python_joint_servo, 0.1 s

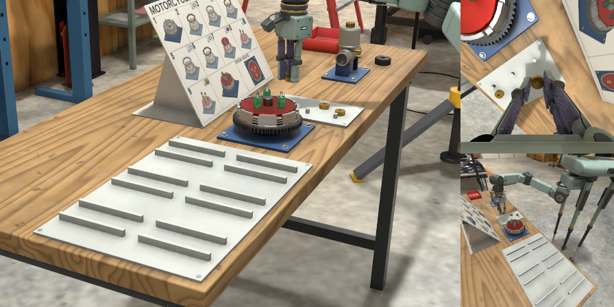R joints 39 104 -80 89 -76 100 -28, 762 64 82, 0 0 -100, 98 -17 0, 23. Torso joints 618. Base. Camera -447 1326 626, 69 -61 -40, -66 -75 2
arm.servo_j([0.686, 1.808, -1.399, 1.555, -1.332, 1.742, -0.487])
arm.gripper.move(0.023)
torso.move(0.618)
base.move(0.000, 0.000, 0.000)

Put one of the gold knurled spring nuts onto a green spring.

arm.servo_j([0.639, 1.851, -1.356, 1.532, -1.289, 1.789, -0.787])
arm.gripper.move(0.000)
